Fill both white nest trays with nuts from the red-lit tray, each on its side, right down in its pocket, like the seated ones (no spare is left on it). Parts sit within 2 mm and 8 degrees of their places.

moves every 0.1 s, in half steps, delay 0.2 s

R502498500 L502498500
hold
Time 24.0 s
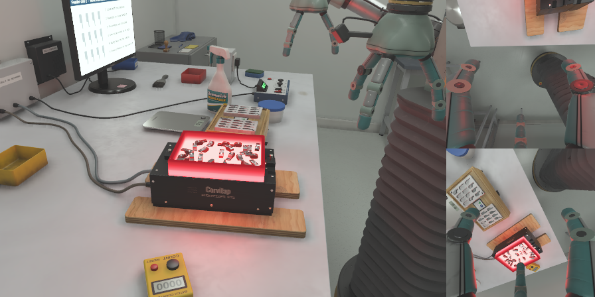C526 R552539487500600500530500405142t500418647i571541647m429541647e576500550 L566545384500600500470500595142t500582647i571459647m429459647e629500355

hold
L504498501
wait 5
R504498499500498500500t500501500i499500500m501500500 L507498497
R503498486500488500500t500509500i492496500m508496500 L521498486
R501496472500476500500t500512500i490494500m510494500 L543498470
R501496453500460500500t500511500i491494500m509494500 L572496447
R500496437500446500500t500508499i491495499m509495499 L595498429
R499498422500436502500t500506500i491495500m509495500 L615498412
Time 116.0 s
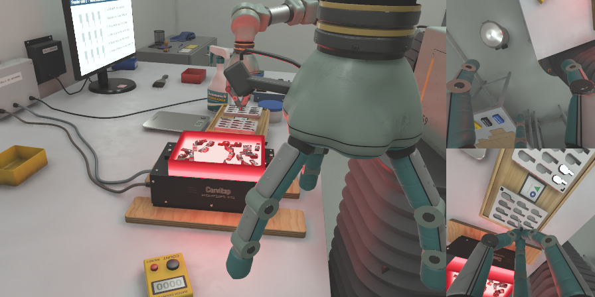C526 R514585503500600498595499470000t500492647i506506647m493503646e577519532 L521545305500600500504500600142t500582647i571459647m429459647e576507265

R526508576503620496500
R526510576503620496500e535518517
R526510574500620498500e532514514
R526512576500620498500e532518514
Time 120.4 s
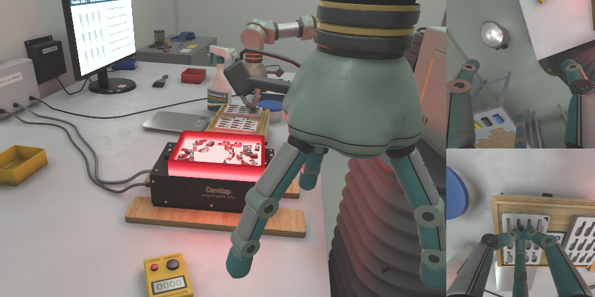C526 R525599538502600496439498421000t500492647i506506647m493503646e594531540 L521545305500600500504500600142t500582647i571459647m429459647e576507265

Rt500494500i506502499m495504500
Rt500494501i506502500m495504501
Rt500497501
R502494500t500496501i505502501m496503501
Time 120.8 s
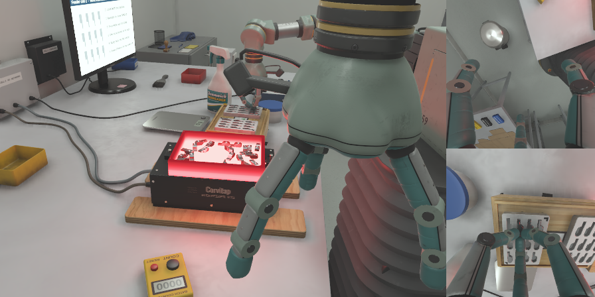C526 R525599538502600496439498421006t500488646i509506646m490505645e594531540 L521545305500600500504500600142t500582647i571459647m429459647e576507265

R502492500t500497500
R502484500
R502476498
R497462473500482502500
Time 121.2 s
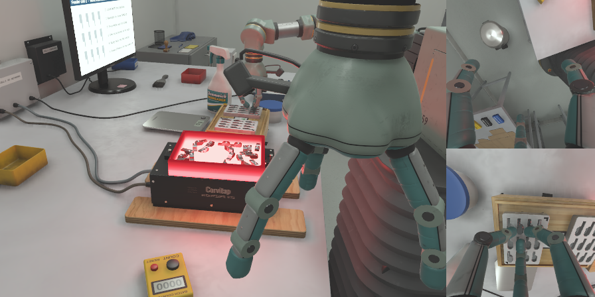C526 R525598538502600496439498421016t500484647i514508647m486508647e594531540 L521545305500600500504500600142t500582647i571459647m429459647e576507265

R488448426500452502500
R478444382499422504500
R472452350501402504500
R471464335501392504500e430462470
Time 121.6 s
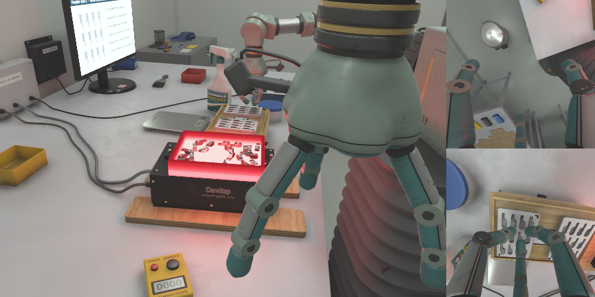C526 R524593532502600496451498413018t500483647i515508647m486509647e594530540 L521545305500600500504500600142t500582647i571459647m429459647e576507265

R472472329499388504500e416456459
R470478329500388502500
R472482329500388502500
R472484329500386502500
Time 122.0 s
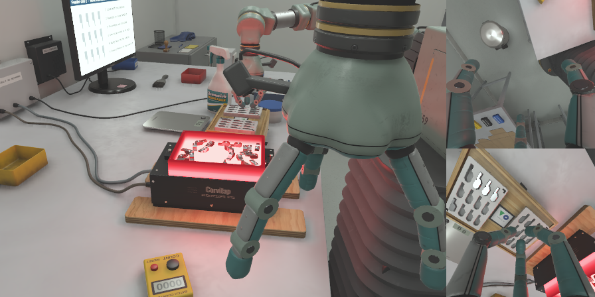C526 R518587506501600498508498400018t500483647i515508647m486509647e584524536 L521545305500600500504500600142t500582647i571459647m429459647e576507265

R470488329499386504500
R470490329499386504500
R470492329500386502500
R473494338500392502500
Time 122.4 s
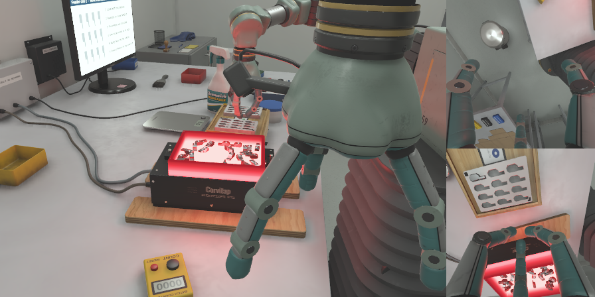C526 R512585479501600500566499425018t500483647i515508647m486509647e567517526 L521545305500600500505500600142t500582647i571459647m429459647e576507265

R476496355500404502500
R481500378498420502500
R486502406498436502500
R490504435500456502500
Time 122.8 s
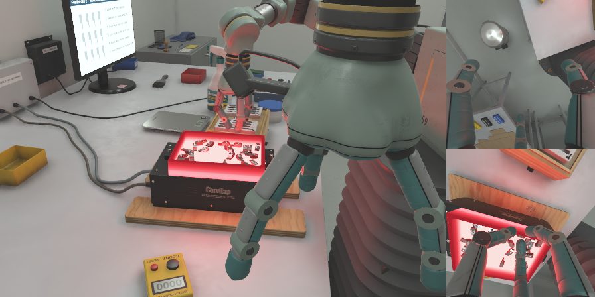C526 R507584453500600500597500475018t500483647i515508647m486509647e551514510 L521545304500600500505500600142t500582647i571459647m429459647e576507265

R495506462500472500500
R498504481
hold
hold
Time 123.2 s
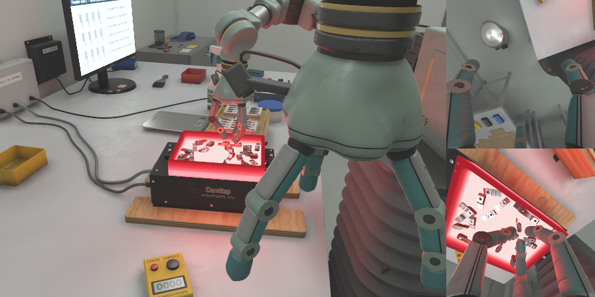C526 R505585442500600500600500500018t500483647i515508647m486509647e544513500 L521545304500600500504500600142t500582647i571459647m429459647e576507265

R502498500
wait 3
R504498503
R503498505
hold
R503498505
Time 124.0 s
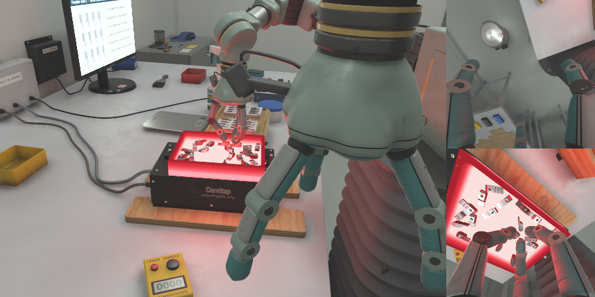C526 R505585441500600500600500502018t500483647i515508647m486509647e543513499 L521545304500600500504500600142t500582647i571459647m429459647e576507265

hold
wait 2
R502510500
R502522500
R502528500
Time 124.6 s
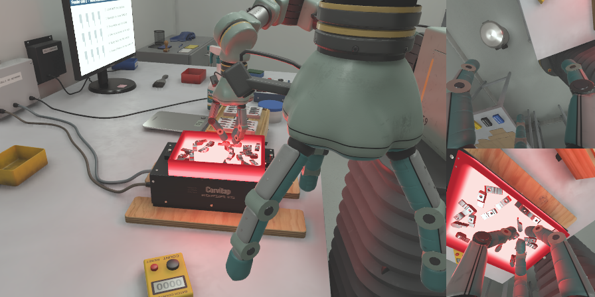C526 R505585442500600500600500501018t500483647i515508647m486509647e543513500 L521545304500600500504500600142t500582647i571459647m429459647e576507265

R502526500
R502518500e494510497
R502510502t500504500i496498500m504498500e497500495
R502504502t500505500i495497500m504497500e498500498
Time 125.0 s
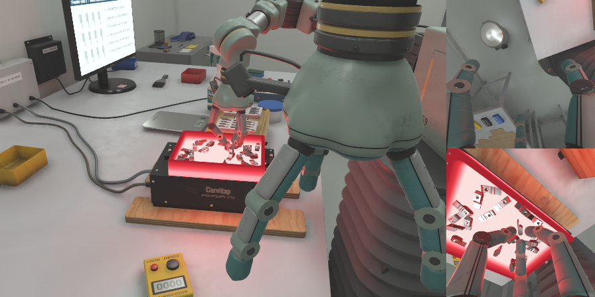C526 R505589441500600500600500501018t500483647i515508647m486509647e542516499 L521545304500600500504500600142t500582647i571459647m429459647e576507265

Rt500505500i495497500m504497500
Rt500505500i494497500m505497500
Rt500505500i495497499m501500500
Rt500505500i494497499
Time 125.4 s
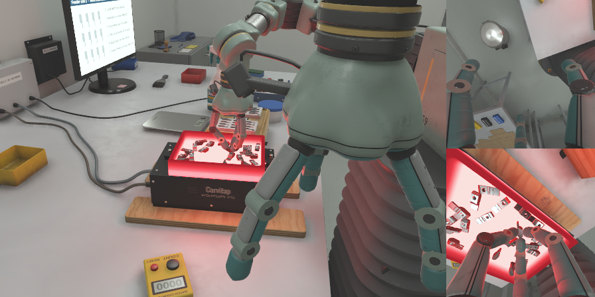C526 R505591441500600500600500501009t500488647i511506647m489506647e542516499 L521545304500600500505500600142t500582647i571459647m429459647e576507265

Rt500505500i499499499
Rt500502499i496497498m504497498
Rt500506496i491494494m509494495
Rt500507495i489493493m511493494
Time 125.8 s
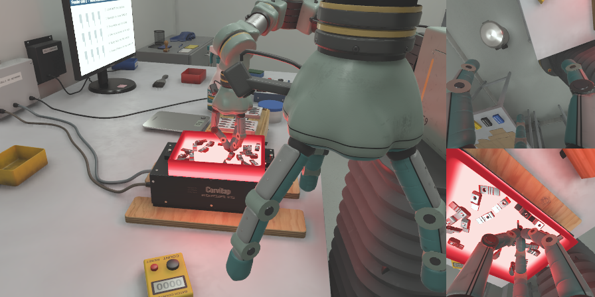C526 R505591441500600500600500501003t500492647i508505647m490506647e542516499 L521545304500600500504500600142t500582647i571459647m429459647e576507265

Ri488492492m511494494
Ri489493493m510495495
hold
Rt500508496i488492493m511495494
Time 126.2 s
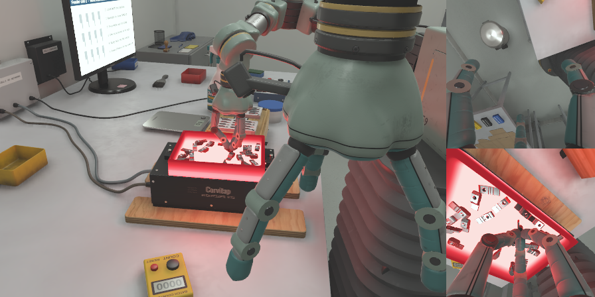C526 R505591441500600500600500501001t500492646i507505647m492504646e542516499 L521545304500600500504500600142t500582647i571459647m429459647e576507265

Rt500509495i487491491m512494493
Rt500510494i486490490m513493492
R502498502
R502492502
R502482500
R504470501t500507496i490493493m508496495
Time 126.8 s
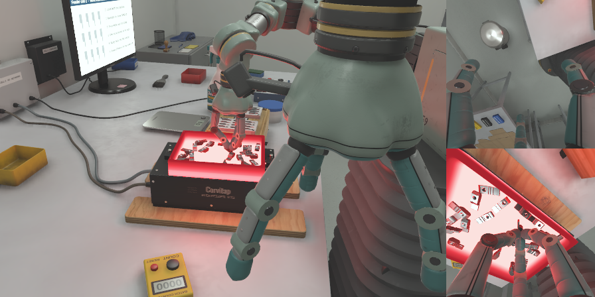C526 R505591441500600500600500501000t500492646i507505647m493503646e542516499 L521545304500600500504500600142t500582647i571459647m429459647e576507265

R504460501
R504462503
R502468502
R502478502
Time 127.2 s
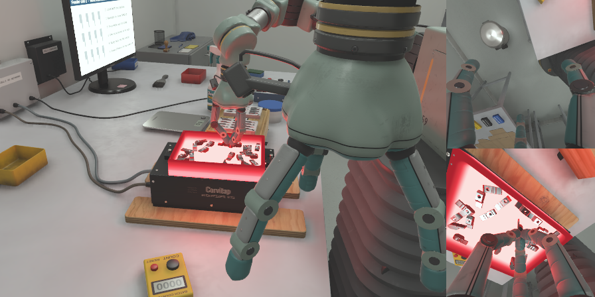C526 R505587441500600500600500502000t500492646i507505647m493503646e543514499 L521545304500600500505500600142t500582647i571459647m429459647e576507265

R502486502
hold
R504494501
hold
